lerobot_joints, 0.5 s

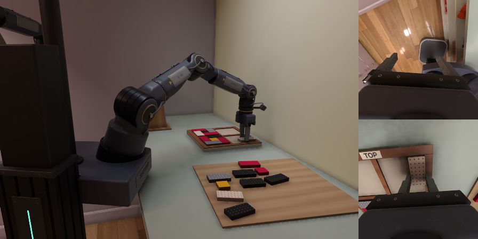R joints 23 61 -50 49 31 67 12, 493 -607 46, 0 0 -100, -93 -37 0, 38. L joints 1 -5 3 106 -20 80 6, 341 286 314, 0 0 -100, 0 -100 0, 110. Torso joints 523. Base. Camera -722 -454 436, 96 13 -25, 14 -99 -1
{"right_j1.pos": 23.5, "right_j2.pos": 60.6, "right_j3.pos": -49.8, "right_j4.pos": 48.8, "right_j5.pos": 30.8, "right_j6.pos": 67.4, "right_j7.pos": 12.5, "right_grip.pos": 35, "left_j1.pos": 1.1, "left_j2.pos": -4.5, "left_j3.pos": 2.9, "left_j4.pos": 105.8, "left_j5.pos": -20.1, "left_j6.pos": 80.1, "left_j7.pos": 5.5, "left_grip.pos": 100, "t1.pos": 523.4, "forward.pos": 0.0, "left.pos": 0.0, "turn_left.pos": 0.0}

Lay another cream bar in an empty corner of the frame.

{"right_j1.pos": 23.7, "right_j2.pos": 61.0, "right_j3.pos": -49.6, "right_j4.pos": 48.7, "right_j5.pos": 30.9, "right_j6.pos": 67.0, "right_j7.pos": 12.5, "right_grip.pos": 29, "left_j1.pos": 1.1, "left_j2.pos": -4.5, "left_j3.pos": 2.9, "left_j4.pos": 105.8, "left_j5.pos": -20.1, "left_j6.pos": 80.1, "left_j7.pos": 5.5, "left_grip.pos": 100, "t1.pos": 523.4, "forward.pos": 0.0, "left.pos": 0.0, "turn_left.pos": 0.0}
